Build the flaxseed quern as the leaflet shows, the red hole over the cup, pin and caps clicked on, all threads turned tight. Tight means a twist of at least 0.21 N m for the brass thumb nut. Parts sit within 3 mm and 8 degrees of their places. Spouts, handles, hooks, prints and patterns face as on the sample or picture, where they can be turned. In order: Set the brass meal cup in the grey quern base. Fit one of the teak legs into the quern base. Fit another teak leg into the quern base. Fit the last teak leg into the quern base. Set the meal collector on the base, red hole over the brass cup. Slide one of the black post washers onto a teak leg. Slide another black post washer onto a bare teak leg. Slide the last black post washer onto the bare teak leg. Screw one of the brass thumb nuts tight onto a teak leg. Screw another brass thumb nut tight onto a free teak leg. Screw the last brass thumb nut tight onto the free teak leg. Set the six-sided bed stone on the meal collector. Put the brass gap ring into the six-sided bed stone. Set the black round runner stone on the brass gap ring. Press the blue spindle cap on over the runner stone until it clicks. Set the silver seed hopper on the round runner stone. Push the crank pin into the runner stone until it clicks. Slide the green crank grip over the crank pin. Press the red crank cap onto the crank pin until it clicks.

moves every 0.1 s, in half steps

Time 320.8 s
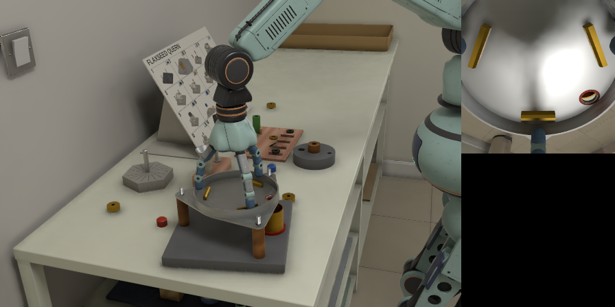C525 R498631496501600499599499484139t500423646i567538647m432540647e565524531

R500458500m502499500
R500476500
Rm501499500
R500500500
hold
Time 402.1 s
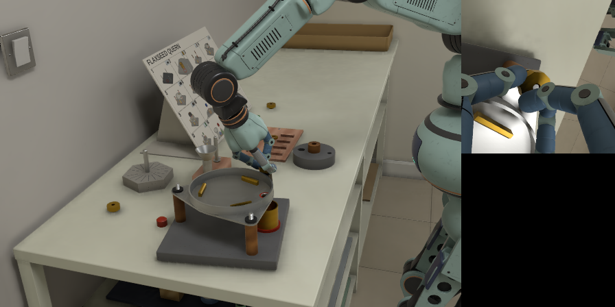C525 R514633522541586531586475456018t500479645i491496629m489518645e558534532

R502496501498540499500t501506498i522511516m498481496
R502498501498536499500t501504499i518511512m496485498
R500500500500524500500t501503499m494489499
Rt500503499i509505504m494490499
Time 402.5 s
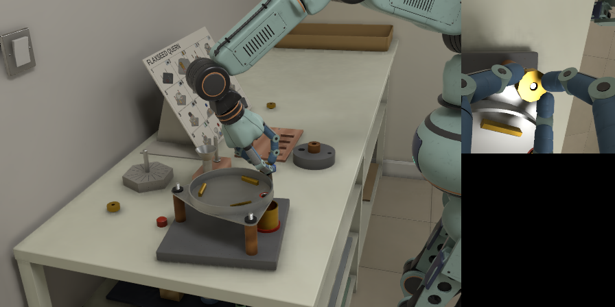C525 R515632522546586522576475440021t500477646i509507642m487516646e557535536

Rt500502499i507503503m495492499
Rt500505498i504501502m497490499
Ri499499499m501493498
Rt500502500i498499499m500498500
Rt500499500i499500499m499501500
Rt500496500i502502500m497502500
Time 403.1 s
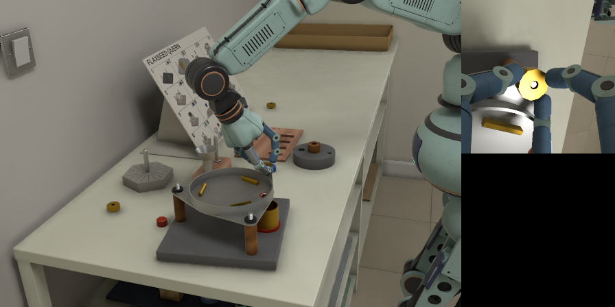C525 R515632522546586521575475439026t500476647i514508644m484515646e557535536

Rt500494500i504503500m495502500
Rt500493500i510505501m490501500
Rt500496500i510505502m489501501
Rt500499500i508504502m488501501
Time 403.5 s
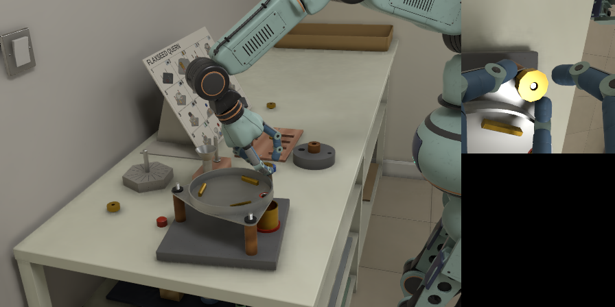C525 R515632522546586521575475439036t500469646i519512644m481517645e557535536

R498500499i505502502m488500502
R498488499499502502500i503501501m488499502
R500476500500504504500t500505500i497498501m496495502
R502480501498508515500m501496500
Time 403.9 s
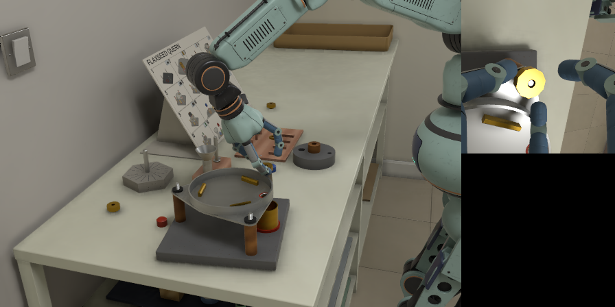C525 R515629522545587520575475438046t500470646i525515646m470516647e558532537

R503494502498514524500t500505500
R503498502496516528500m506498499
R502500501496516528500m505498500
R502500501494516527500t500502499i496498498m503499499
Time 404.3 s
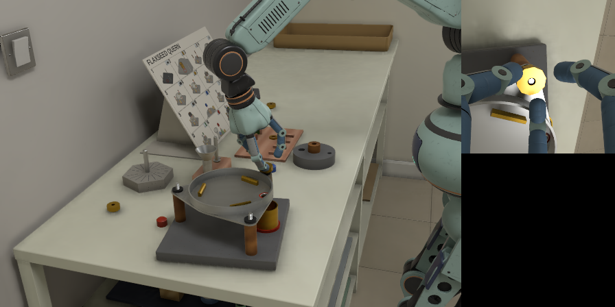C525 R515629522532594514572486432036t500475646i522513647m476514646e564520539

R502502501492518527500t500507498i490494496m508496497
R502502501492518527500t500500501i500500501m501500500
R502500501493518526500t500498501i503502501
R502500501491518525500i505503502
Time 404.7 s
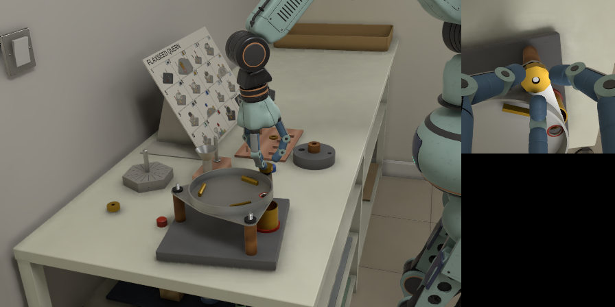C525 R515629522513599506564496423027t500478646i517510646m480511645e570511543

R502502501491522525500t500498500i503502500m498501501
R502502501496542516500t500499500
R500500500499566506500
R498500499500576500500
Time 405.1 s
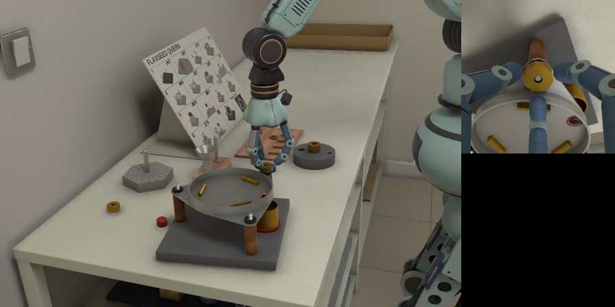C525 R514630522499600500535500406034t500475647i522513646m478513647e574506544

R500500500500578500500
R502500501500578500500
R500502500500570500500t500501500m501500500
R500516500500530500500t500505498i495497498m506497498
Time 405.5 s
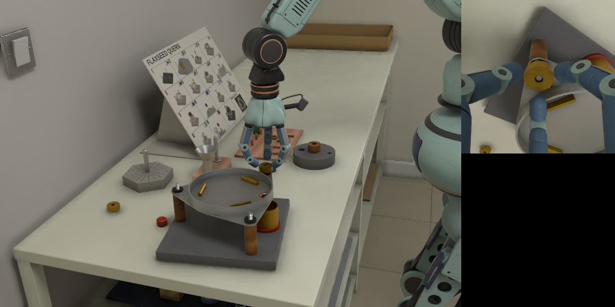C525 R514630522499600500479500402034t500475647i522513646m478513647e574506544

R500526500500490500500t500505500i497498500m504498500
R500520500498488499500t500504500m504498500
R500508500498506499500t500500501i502501501m499501501
R502504501500532500500t500506497i491495496m510495495
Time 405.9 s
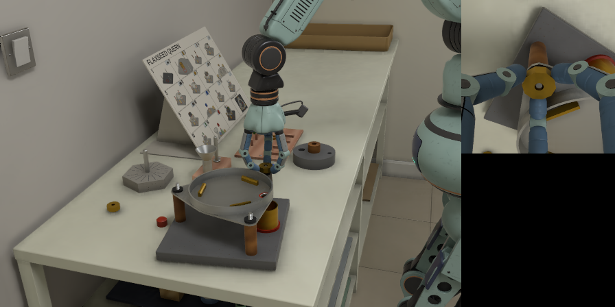C525 R514633522500600500480500402028t500479647i520511646m481511647e572508544

R500506500501556498500t500515492i480488488m520488488
R500504500501566498500t500521488i473484482m528483481
R501502498500566500500i473487484m524483483
R501502498500566500500i472491484m522481484
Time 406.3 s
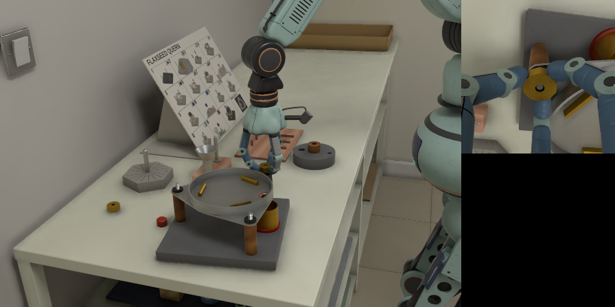C525 R514634522500600500439500421024t500481645i520505644m486514644e572509544

R501502498500564500500i471494485m520479485
R500502500500566500500t500519490i470497485m518476485
R501502498500564500500i469500485m516474485
R501502498500540500500i468504486m513471485
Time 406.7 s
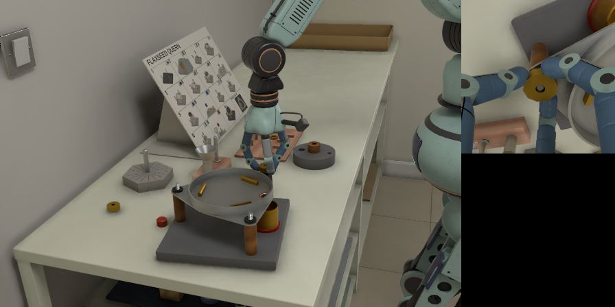C525 R515634522500600500410501457024t500482644i521499643m491518643e572509544

Ri468507486m511468484
R498502499t501518490i467508486m510466484
Rt501518490i467510486m509465484
R497502501499506502500t501521488i464509484m513462480
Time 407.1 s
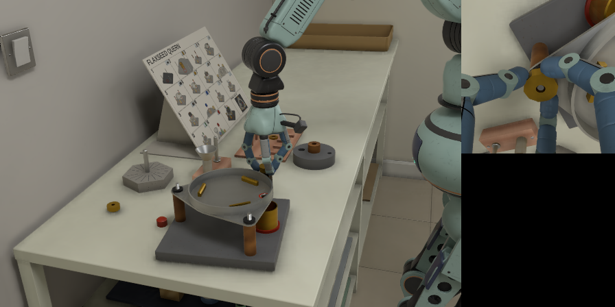C525 R515634522501600500408501462024t500482644i521499643m491518643e572509544

R497502501499514502500t501523487i462509482m514460477
R497504501500522500500t501523486i461510481m514459476
R498504499500526500500t502523486i460511481m513459477
R497504498500528500500t502523487i460512481
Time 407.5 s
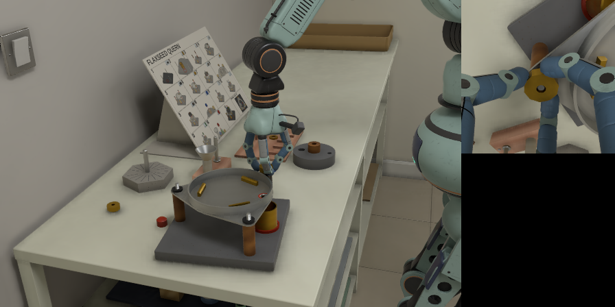C525 R515634522500600500404500473024t500482644i521499643m492519643e572509544

R497504498500528500500t502523487
R497506498500526500500t502523486i459512480
R496504500500518500500t502522487
Rt502522487
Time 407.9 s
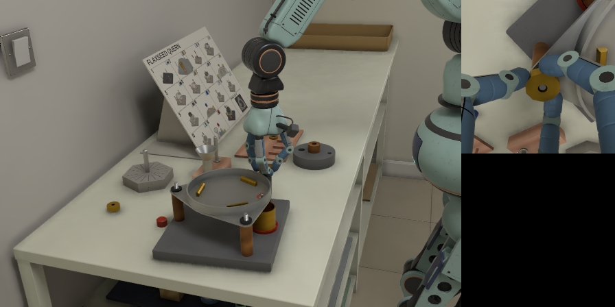C525 R515635522501600500401501488024t500483644i522497643m496520642e571509543

Rt503522487i458513480
R497504501t503522487
Rt503522487i457513479
Rt502517491i463505483m512466482
Rt501506497i486502496m503487497
Rt500499500i501500500m499500500
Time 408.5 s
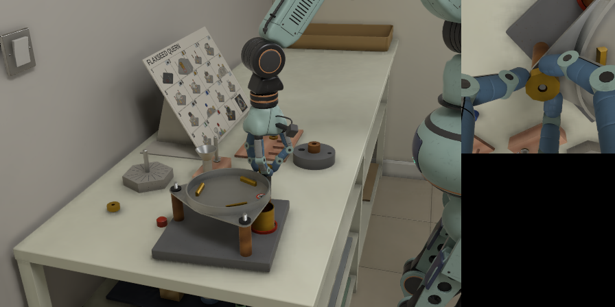C525 R515635522501600500401501489025t500482644i523496643m496520642e571509544

Rt500498500i501501500m498501500
Rt500499500i500502500
hold
R498498499
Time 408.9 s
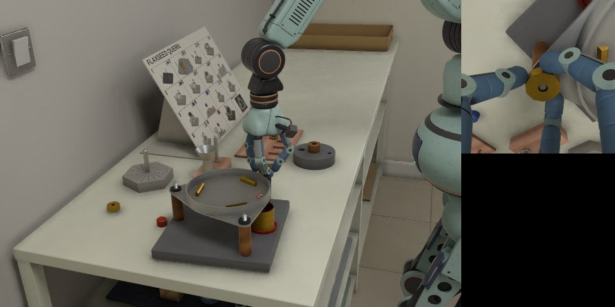C525 R514635522501600500401501490030t500480644i526496643m495522642e571509544

R498480499
R502458505i498503501
R508450539500498500500m500498500
R515458575500494500500t500493501i503507502m490501502
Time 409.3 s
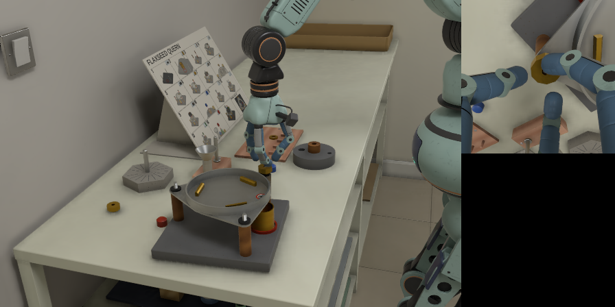C525 R515628525500600500401500489028t500480644i524498644m494521642e575505546

R517472597500492500500t500492502i503511502m485498503
R515484605502490501500t500491502i503512502m485498503
R514492606502490501500i501510502m488496503
R516498607501490498500t500497501i500507501m493497502
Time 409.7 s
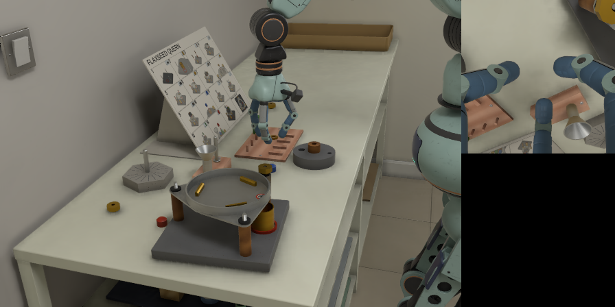C525 R518623547500600500402500483041t500471646i527511646m478518645e580499557

R513502608501488498500t500498501m495497501
R513506608503488499500
R511508607502490501500
R510510604502490501500i500501500
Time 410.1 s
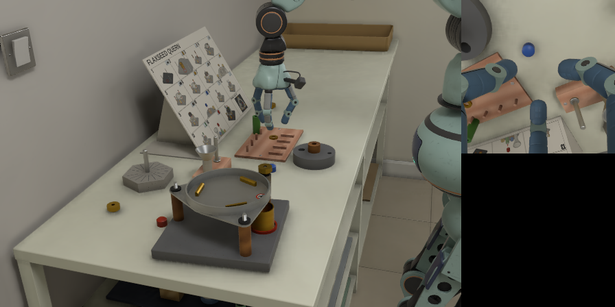C525 R521624571500600500403500474045t500469647i526514646m474515647e581498568

R511514607503490499500
R511514607503490499500
R509516606503490499500
R509518606502488501500
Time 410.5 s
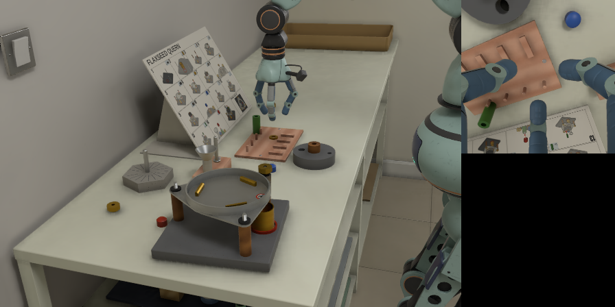C525 R523627594500600501406500467045t500469647i526515646m474515647e580500579

R508518608502488501500
R509518606503490499500
R508520605503490499500
R505522606502490501500
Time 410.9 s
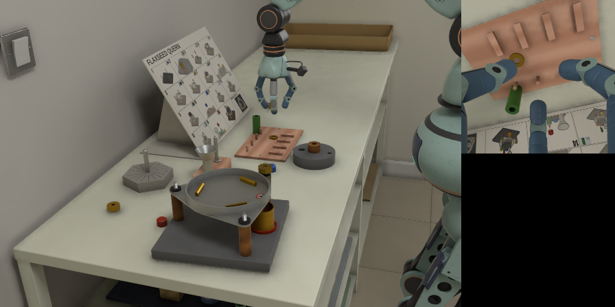C525 R525632618500600501409500459045t500469647i526515646m474515647e579505591

R505522606502490501500
R507522607503490499500
R506524604503490499500
R505524601502490501500
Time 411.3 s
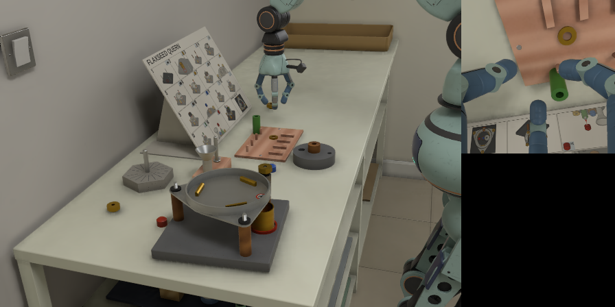C525 R526637641500600501412501452045t500469647i526515646m474515647e578514604

R506524604502490501500
R505526606502488501500
R503528605502488501500
R503528605503490499500
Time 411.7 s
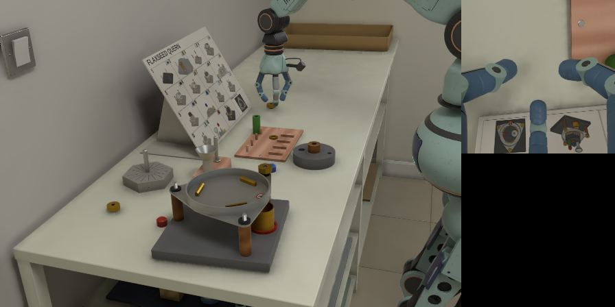C525 R527642664500600501417500444045t500469647i526515646m474515647e578525616

R501528604503490499500
R501530604502490501500
R501530604502490501500
R501530601502490501500
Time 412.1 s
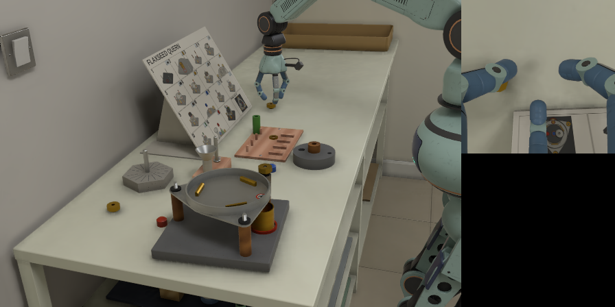C525 R528648684500600502421501439045t500469647i526515646m474515647e579544628

R500526582502492501500
R498518561
R498508533
hold
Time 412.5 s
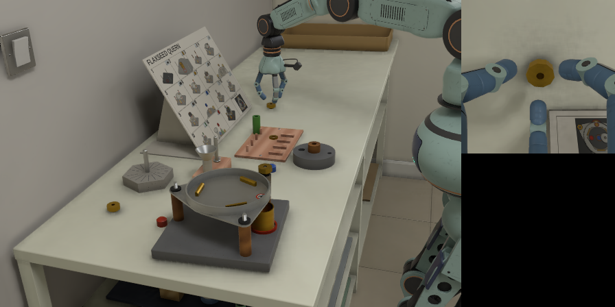C525 R528653700500600502424501436045t500469647i526515646m474515647e580564635

hold
hold
R494520499500498500500
R490538497496498500500
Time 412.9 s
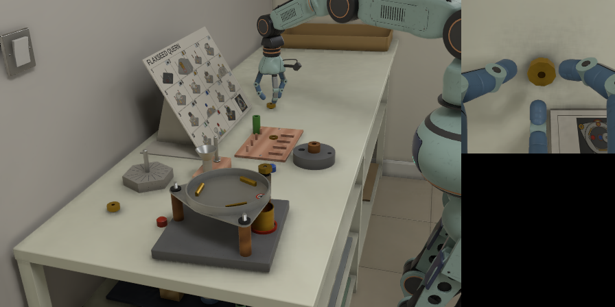C525 R528653700500600502424501435045t500469647i526515646m474515647e580565635

R493536496
R498522499
hold
hold
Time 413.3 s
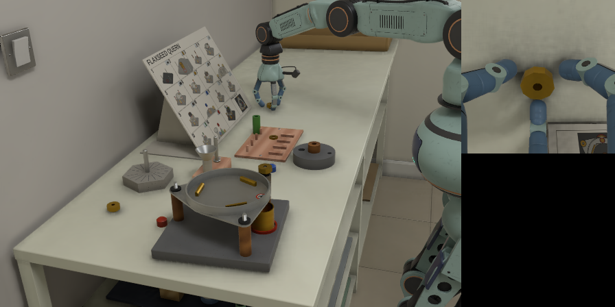C525 R527660700500600500424500435045t500469647i526515646m474515647e580574635

Rt500507500i495497500m505497500
Rt500513500i490494500m510494500
Ri490494500m510494500
Rt500505498i494497498m506497498
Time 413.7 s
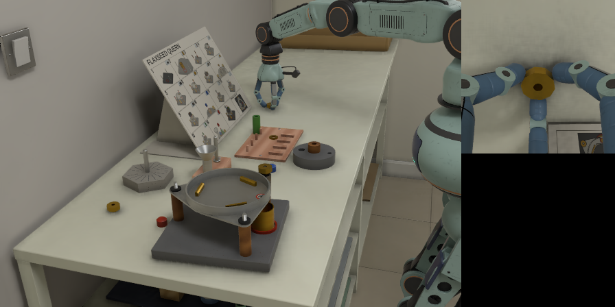C525 R527660700500600500424500435028t500479647i519511647m480511647e580573635

Rt500508495i489494494m511494494
Rt500513493i483490490m517490490
Rt500514493i483490490m517490490
Rt500513494i484490491m516490491
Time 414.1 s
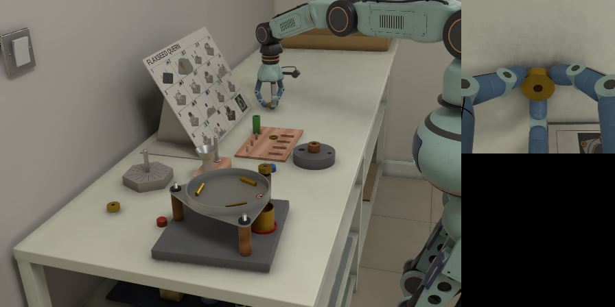C525 R527660700500600500424500435025t500480646i518510645m482510645e580573635

hold
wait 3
R500496500
R500482500
R500466500
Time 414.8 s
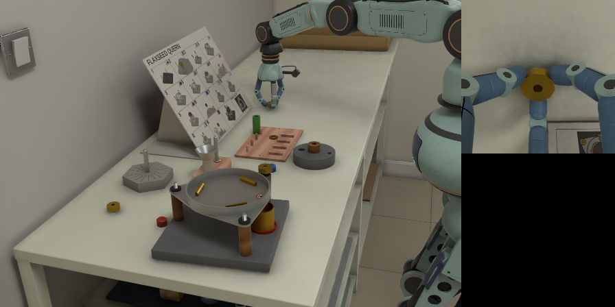C525 R527659700500600500424500435025t500480646i518510645m482510645e580572635

R500456500
R500460500
R500476500
R500492500
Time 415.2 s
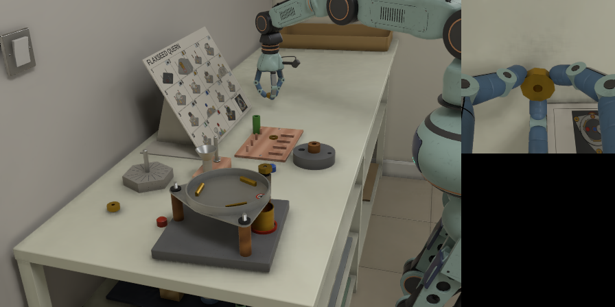C525 R527651700500600500424500435025t500480646i518510645m482510645e580565635

hold
hold
B500502500
B500507500
Ri485489492m515490492 B500514500
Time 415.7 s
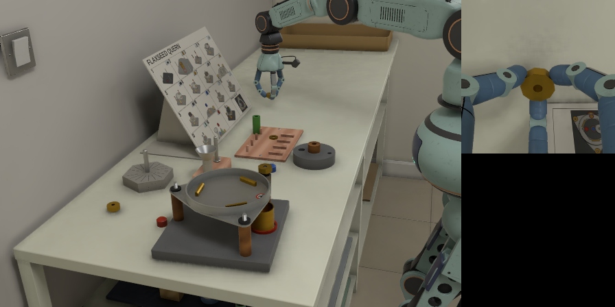C525 R526651699500600500424500435025t500480646i518510645m482510645e580565633

B500522500
B500528500
B501531500
B501532500
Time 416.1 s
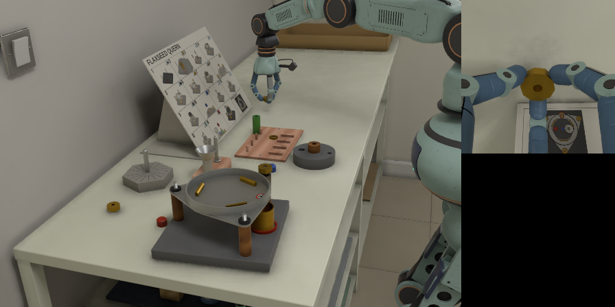C525 R522651688500600500424500435025t500480646i518510645m482510645e576565623

B500531500
B500528500
B500523500
B500516500
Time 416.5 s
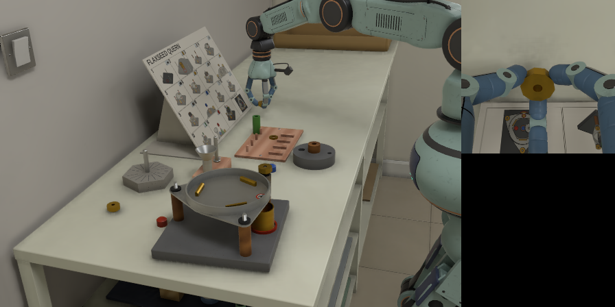C525 R518650676500600500424500435025t500480646i518510645m482510645e572565611

R501500503 B500509500
hold
hold
hold
